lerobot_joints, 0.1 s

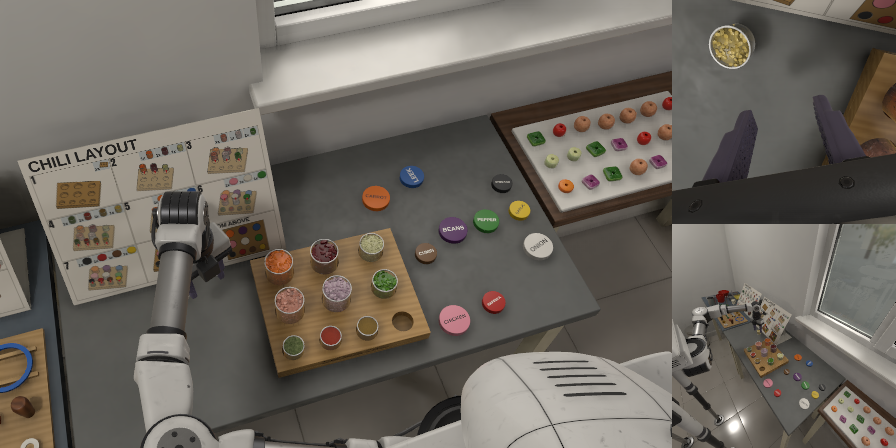R joints -77 100 89 95 80 90 139, 707 251 95, 0 -1 -100, 38 -93 1, 49. Torso joints 568. Base. Camera 109 241 1165, 50 -20 -84, -33 -94 3
{"j1.pos": -76.7, "j2.pos": 99.8, "j3.pos": 88.7, "j4.pos": 95.4, "j5.pos": 79.5, "j6.pos": 90.3, "j7.pos": 139.0, "grip.pos": 45, "t1.pos": 567.7, "forward.pos": 0.0, "left.pos": 0.0, "turn_left.pos": 0.0}

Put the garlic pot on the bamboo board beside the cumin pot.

{"j1.pos": -73.7, "j2.pos": 97.9, "j3.pos": 91.0, "j4.pos": 85.2, "j5.pos": 82.0, "j6.pos": 89.5, "j7.pos": 146.4, "grip.pos": 45, "t1.pos": 567.7, "forward.pos": -0.1, "left.pos": 0.2, "turn_left.pos": 0.0}
